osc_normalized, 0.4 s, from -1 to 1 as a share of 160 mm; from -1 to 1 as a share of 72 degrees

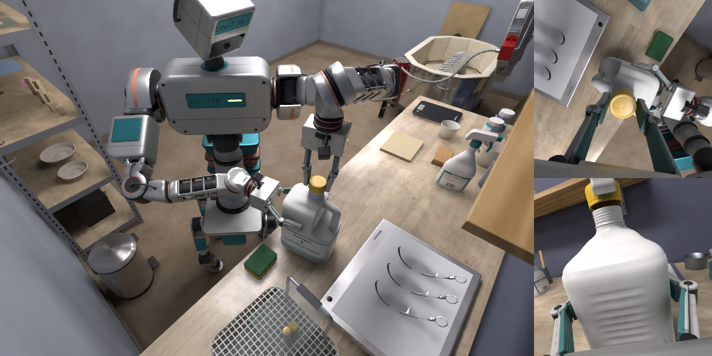R 531 292 156, 53 85 0, 85 -53 0, 117. L 541 303 298, 0 0 -100, -45 -89 0, 46. Camera 1057 151 824, -71 2 -70, 4 100 -1

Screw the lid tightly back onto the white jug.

[0.000, 0.000, 0.000, 0.000, 0.000, 0.000, -0.49, -0.001, -0.004, -0.114, 0.001, 0.000, -0.014, 0.49]
